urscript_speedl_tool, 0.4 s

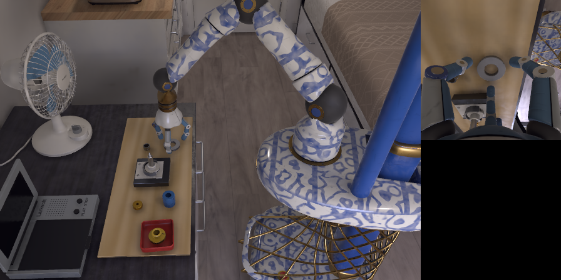R -143 880 928, -1 100 0, 84 0 -55, 74, tips 0 -45 147, 39 23 146, -39 22 147. Base. Camera 911, -1 69 73, 100 1 0

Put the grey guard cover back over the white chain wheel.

speedl(in_tool([0.000, 0.001, 0.020, 0.00, 0.00, 0.00]), a=5)
rq_move(122)
set_thumb([0.000, 0.000, 0.000])
set_index([0.000, 0.000, 0.000])
set_middle([0.000, 0.000, 0.000])
set_base([0.000, 0.000, 0.000])
